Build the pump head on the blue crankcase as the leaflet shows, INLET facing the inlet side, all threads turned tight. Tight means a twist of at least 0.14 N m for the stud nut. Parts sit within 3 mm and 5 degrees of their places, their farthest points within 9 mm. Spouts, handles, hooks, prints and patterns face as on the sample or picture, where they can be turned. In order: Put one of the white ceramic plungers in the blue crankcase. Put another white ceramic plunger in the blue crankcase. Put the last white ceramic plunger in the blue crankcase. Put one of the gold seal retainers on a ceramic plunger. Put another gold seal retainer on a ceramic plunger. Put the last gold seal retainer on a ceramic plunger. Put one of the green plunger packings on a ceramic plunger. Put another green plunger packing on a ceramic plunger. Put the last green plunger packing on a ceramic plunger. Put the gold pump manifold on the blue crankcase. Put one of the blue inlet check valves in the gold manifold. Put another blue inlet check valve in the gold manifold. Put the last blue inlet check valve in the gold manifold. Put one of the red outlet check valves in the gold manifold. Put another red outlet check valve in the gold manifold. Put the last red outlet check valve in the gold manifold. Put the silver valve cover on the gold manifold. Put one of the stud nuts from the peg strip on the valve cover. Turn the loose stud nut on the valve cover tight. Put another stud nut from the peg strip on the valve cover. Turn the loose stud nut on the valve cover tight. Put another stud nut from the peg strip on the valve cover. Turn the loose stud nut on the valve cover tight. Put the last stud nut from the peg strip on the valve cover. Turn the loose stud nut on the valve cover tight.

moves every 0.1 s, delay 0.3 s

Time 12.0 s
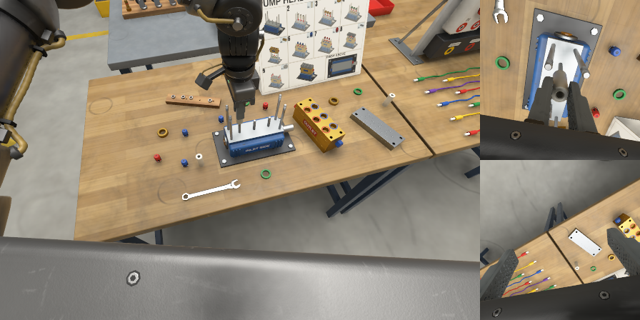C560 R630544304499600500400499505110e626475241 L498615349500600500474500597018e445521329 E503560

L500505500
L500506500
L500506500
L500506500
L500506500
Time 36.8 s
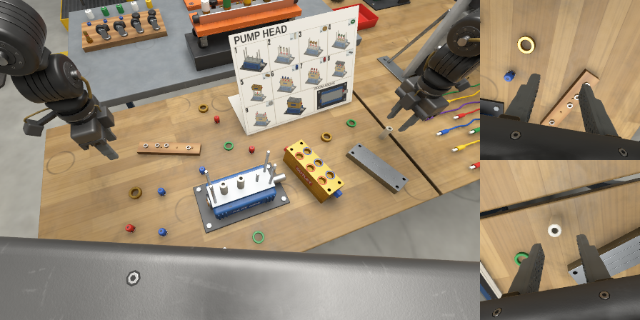C560 R617633355499600500534500406034e629538300 L418619324500600501466500594048e367526301 E503560

hold
R501503501
R501508502
R501514503
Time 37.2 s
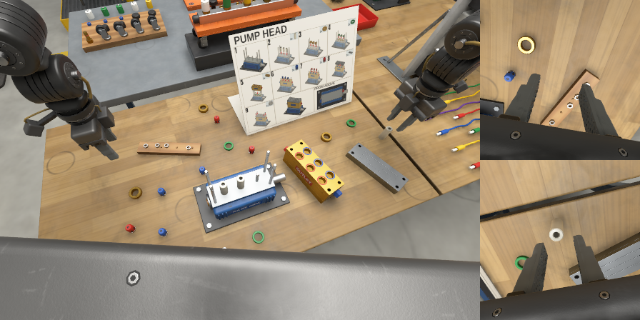C560 R618634356500600500534500406034e628539301 L418619324500600500466500594048e367527301 E503560

R501517504
R501518503
R500518501
R500514500
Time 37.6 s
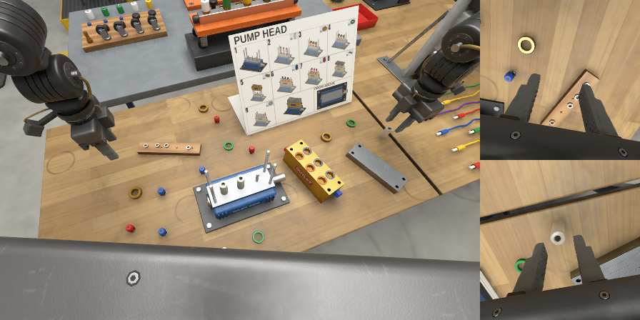C560 R618637357500600500534501406034e628541302 L418619324500600500466500594048e366527301 E503560

R500510499
R500505500500500500500
hold
hold
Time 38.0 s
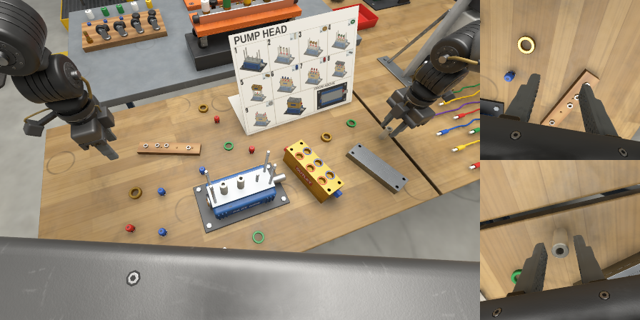C560 R618644357500600500534500406034e626545303 L418619324500600500466500594048e366526301 E503560

hold
R500500500500500500466
hold
hold
hold
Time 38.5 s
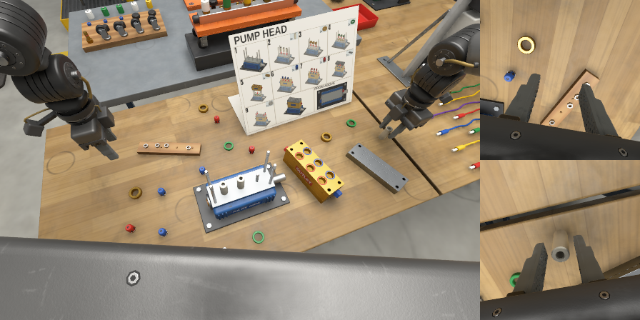C560 R618646357500600500534500406034e626546303 L418619324500600500466500594048e367527301 E503560

hold
hold
hold
hold
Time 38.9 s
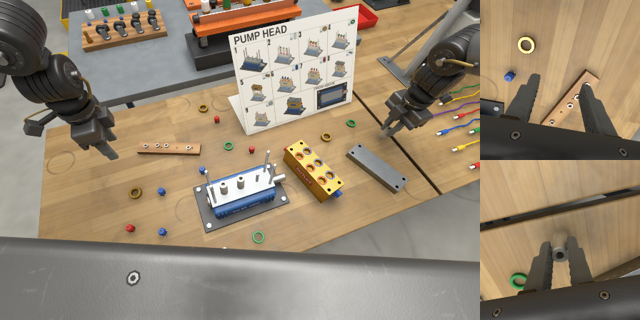C560 R618646357500600500534500406018e626546304 L418619324500600500466500594048e366527301 E503560

R500494499
R499488499
R494479497
R486474494
R475468489
R464465484
R456465480e500475496
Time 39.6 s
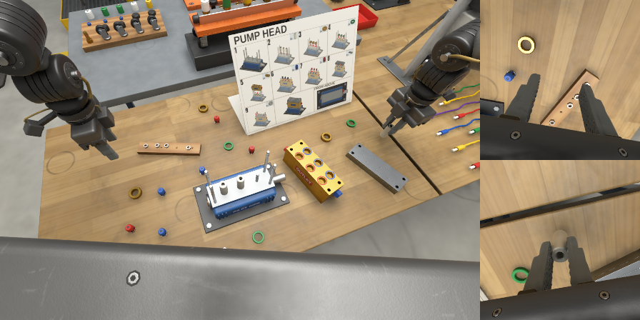C560 R617641357500600500534500406018e627543302 L418619324500600500466500594048e366527301 E503560

R452467478e496476499
R450468477
R449469477e488475505
R450472477e482473508
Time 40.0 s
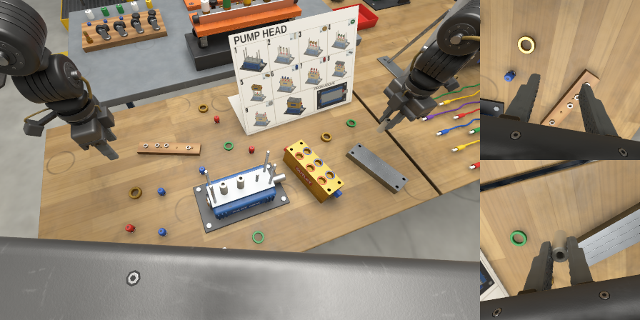C560 R604628351500600501534501406018e629534300 L418619324500600500466500594048e366526301 E503560

R448474476e479476510
R447475476e476476511
R446475476e471471511
R447477476e467473512
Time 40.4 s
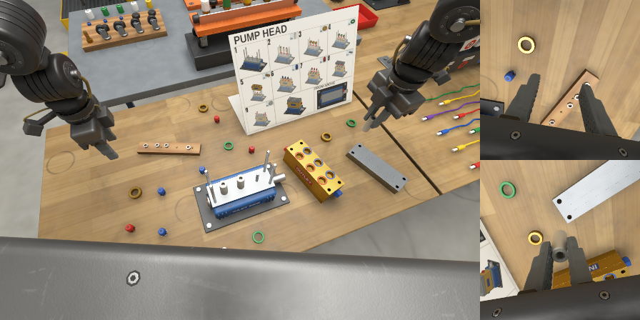C560 R584615342500600501534501406018e624524301 L418619324500600500466500594048e366526301 E503560

R446479476e464478513
R445480475e462480513
R445482475
R445484475
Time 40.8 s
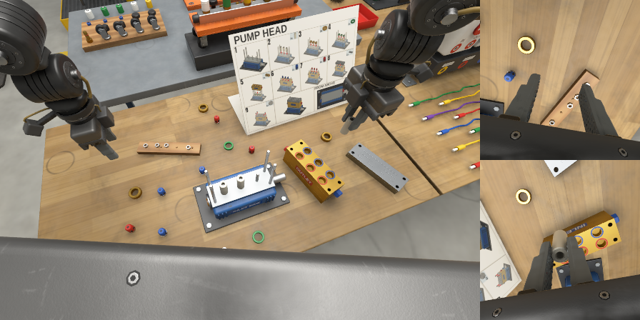C560 R563605333501600501534501406018e613514306 L418619324500600500466500594048e367526301 E503560

R444487475
R445491475
R445496475e447492509
R451504478e450498508
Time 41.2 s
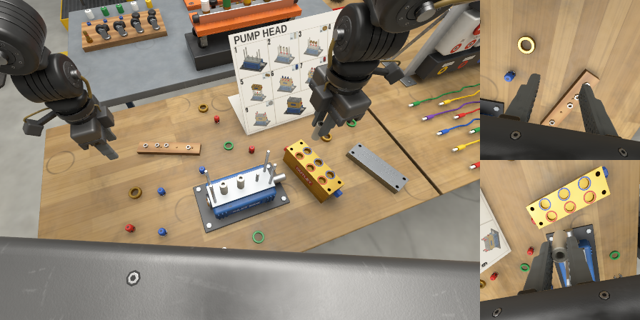C560 R540598322501600501534500406018e596506311 L418618324500600500466500594048e367526301 E503560

R459513481e457506509
R473522487e468515510
R484528493e478520511
R493533497e487525512
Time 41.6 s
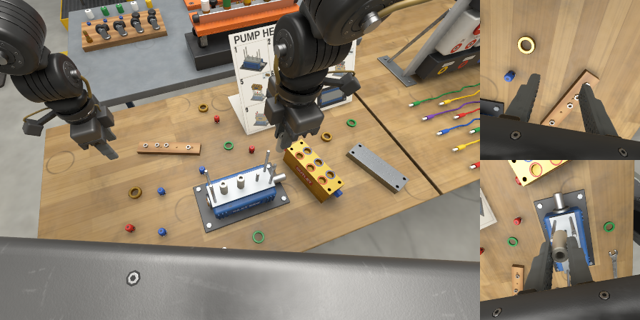C560 R519596313501600501534500406018e575503315 L418618324500600500466500594048e367526301 E503560

R498533499e492526511
R501527500e496521508
R500518500e497514505
R500508500e498505502
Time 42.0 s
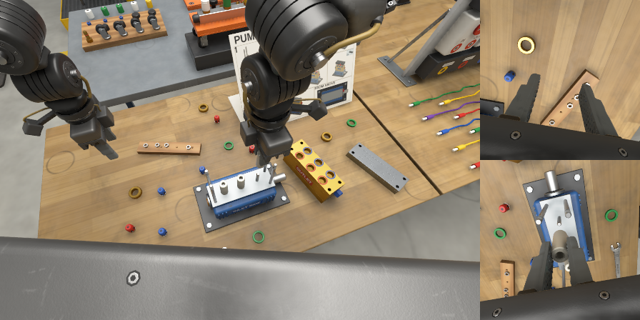C560 R510607309500600500534500406018e565511319 L418618324500600501466500594048e367526301 E503560

hold
hold
hold
R500500500
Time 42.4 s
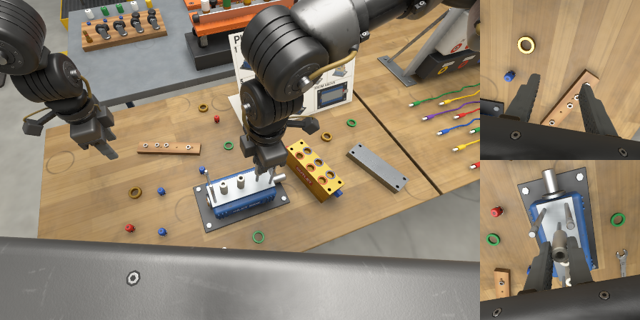C560 R510615309500600500534500406018e563517322 L418618324500600500466500594048e367526301 E503560

R500502500
R500504501
R500506501500500501500
R500506501
R501506500
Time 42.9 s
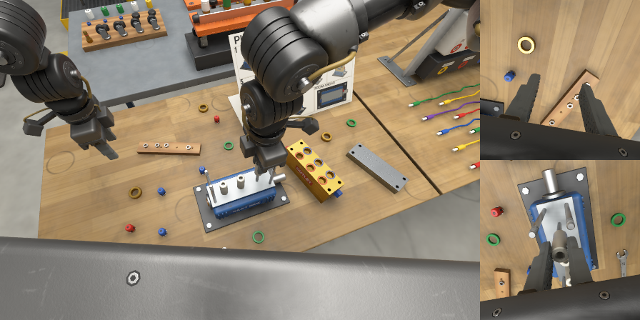C560 R510615309500600500534500406018e563517322 L418619324500600500466500594048e367526301 E503560

R501506499
R500506499
R500506500
R500506500
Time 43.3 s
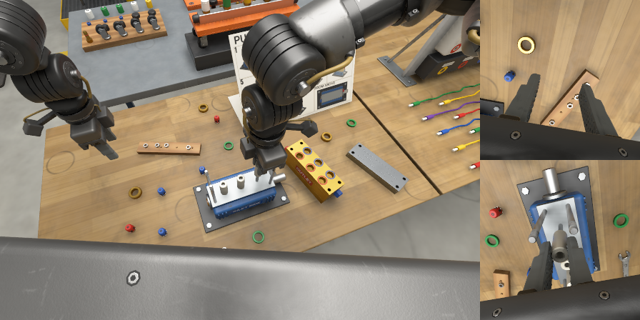C560 R510618309500600500534500406018e563520322 L418619324500600500466500594048e366526301 E503560

R500506500
R500506499
R500506499
R500505500
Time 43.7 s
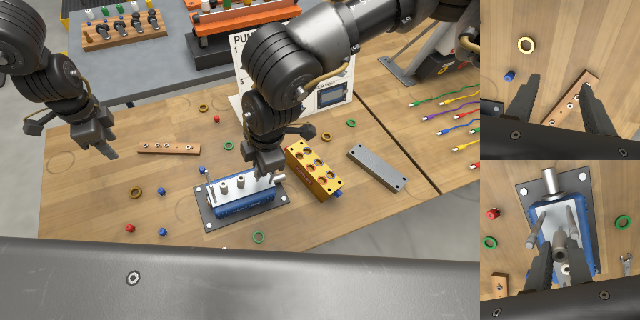C560 R510620309500600500534500406018e563522323 L418619324500600500466500594048e367526301 E503560

R500505500
R500506500
R500506500
R500506500
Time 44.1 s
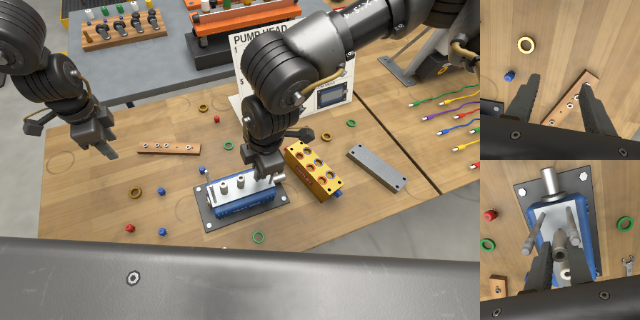C560 R510623309500600500534501406018e562524324 L418619324500600500466500594048e367526301 E503560

R500506500
R501506499
R501505499
R500505500
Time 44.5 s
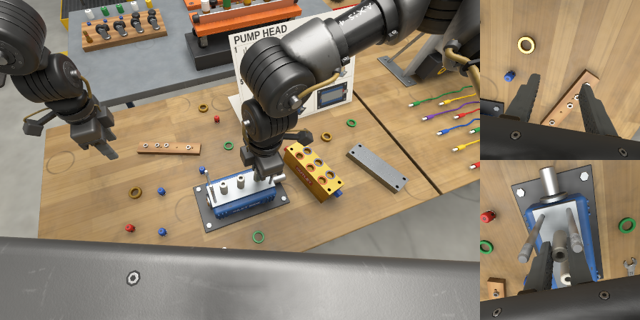C560 R510625309500600500534500406018e562526324 L418619324500600500466500594048e367526301 E503560

R500506500
R500505500
R500500500
hold
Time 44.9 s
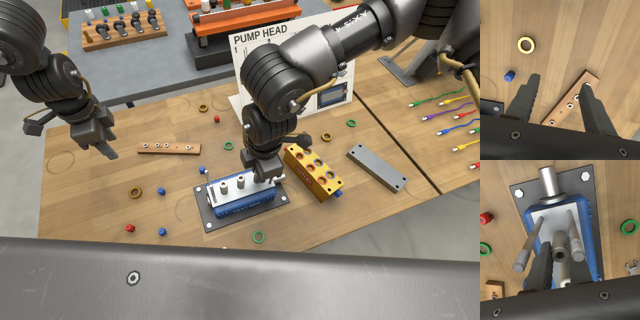C560 R510628309499600500534501406018e562528325 L418619324500600500466500594048e367526301 E503560

hold
hold
hold
hold
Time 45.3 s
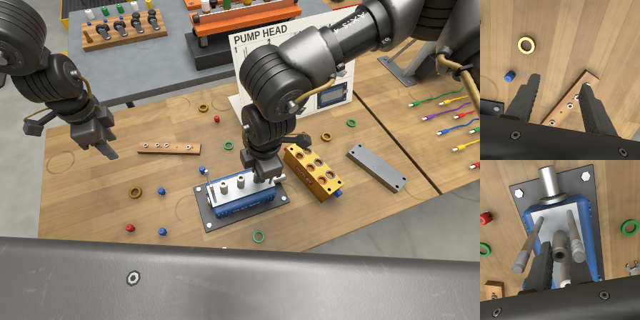C560 R510628309500600500534500406018e561528325 L418619324500600500466500594048e367526301 E503560

R500500500500500500511
hold
R501500499
hold
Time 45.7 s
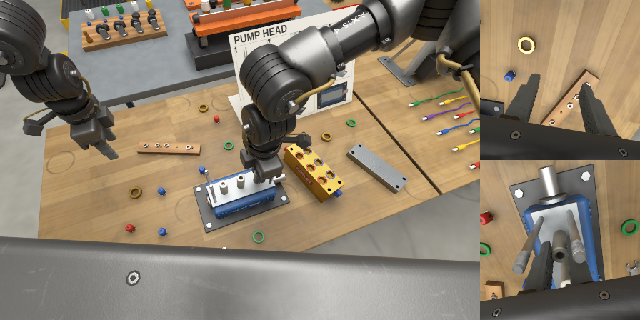C560 R510628309500600500534501406018e561528325 L418618324500600500466500594048e367526301 E503560

hold
R500495500
R500488500
R500476500
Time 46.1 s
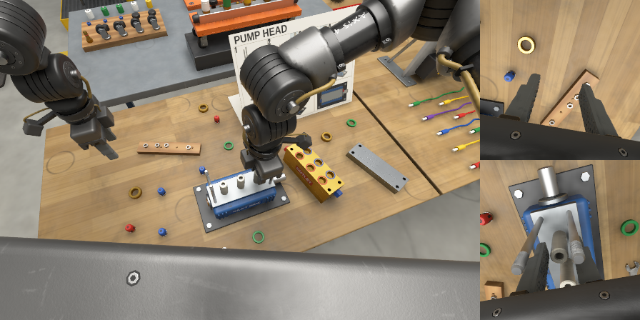C560 R510628309500600500534501406029e562528325 L418619324500600500466500594048e367526301 E503560

R500465500
R501457501
R503456502
R508463506
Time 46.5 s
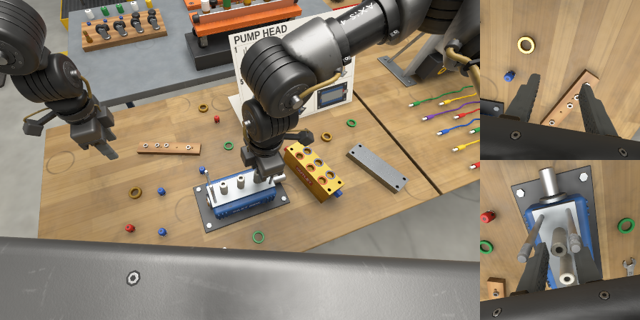C560 R510623309500600500534501406029e562525324 L418619324500600500466500594048e367526301 E503560

R515474512
R527487520e531489493
R538497528499500500520e539497494
R545508535
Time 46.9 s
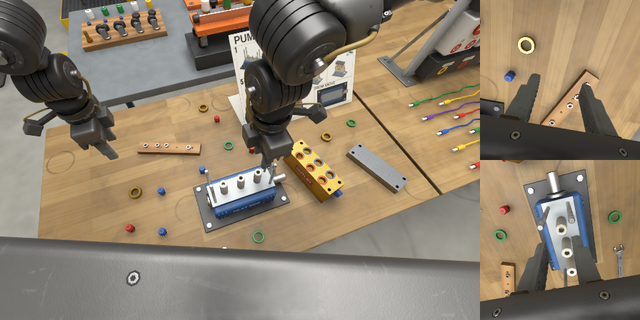C560 R512606310499600501534501406029e568512320 L418619324500600500466500594048e367526301 E503560

R548516537
R548522537
R548526536
R545529534
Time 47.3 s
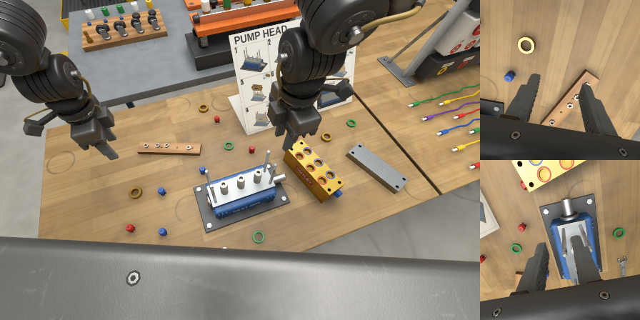C560 R526604321499600500534500406032e583511317 L418619324500600501466500594048e367526301 E503560

R545532534501500499500e523521497
R543534533e519522498
R542536533e516524499
R538536530e513526500
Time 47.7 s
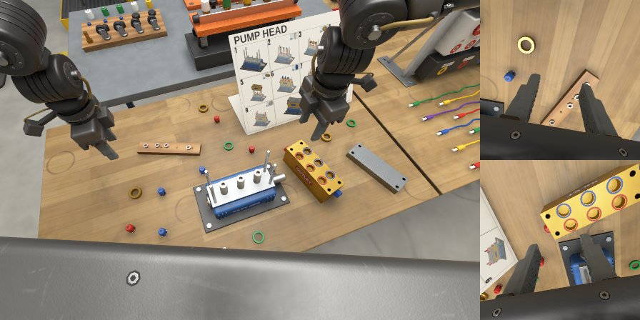C560 R545614336499600499534499406049e598520316 L418619324500600501466500594048e367526301 E503560

R534535526e508524501
R527533521e504523502
R520530516e500521503
R512525510e498518503
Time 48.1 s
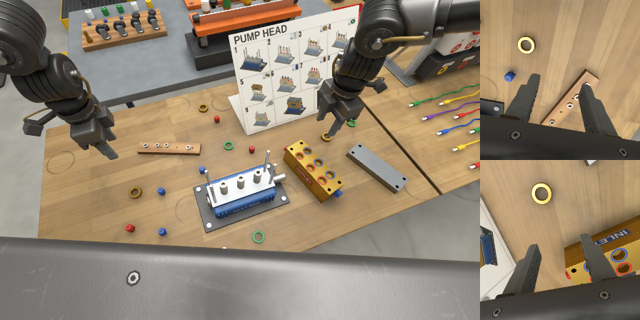C560 R562629349500600499534499406049e604529316 L418618324500600501466500594048e366526301 E503560

R506519506e499512502
R502511502
hold
hold
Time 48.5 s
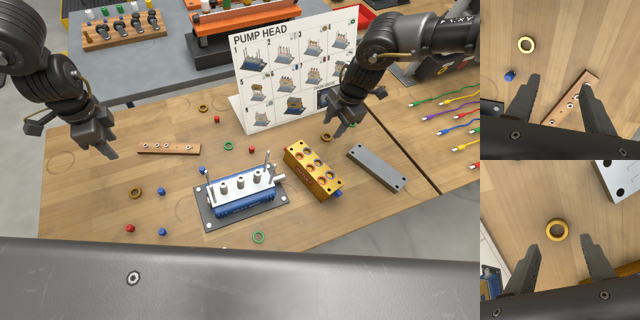C560 R571641356500600499534499406049e605538317 L418619324500600501466500594048e366526301 E503560

hold
hold
R500504500
R499509500
R499515500
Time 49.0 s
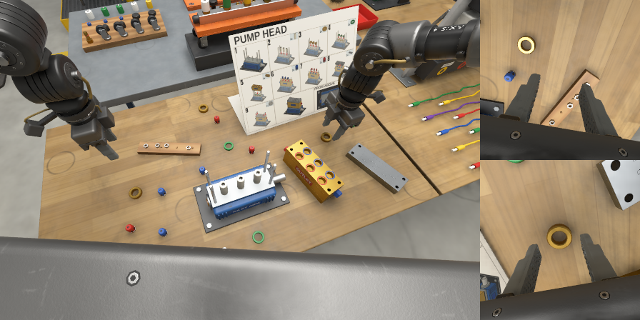C560 R572644356500600500534500406049e605540317 L418619324500600500466500594048e367527302 E503560

R499517501
R499516500
R499512500501500500500
R500507500
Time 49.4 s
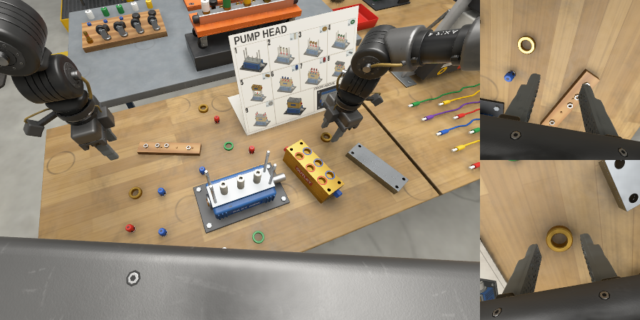C560 R571647356500600500534500406049e604542318 L418619324500600500466500594048e367527301 E503560

hold
hold
R499499500500500500460
R499499500500500500460
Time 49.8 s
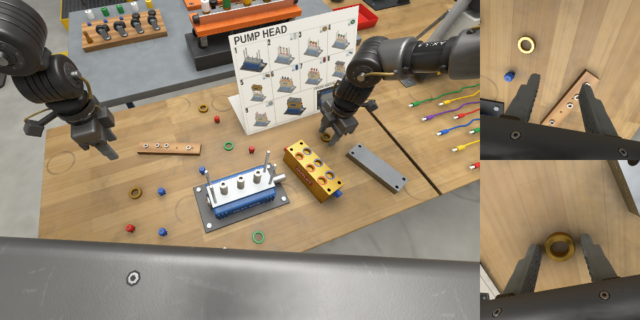C560 R571653356500600500534500406049e603546318 L418619324500600500466500594048e367527301 E503560

R500500500500500500460
R500500500500500500464
hold
hold
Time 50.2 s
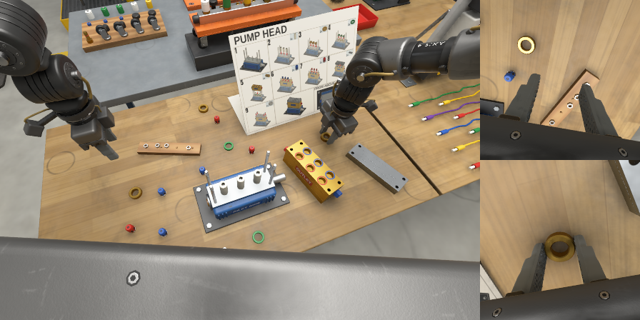C560 R571653357500600500534500406035e603546318 L418619324500600500466500594048e367527301 E503560

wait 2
R500494499
R499486499
R496474497
R490465492
R481457486e500468497
R472454480
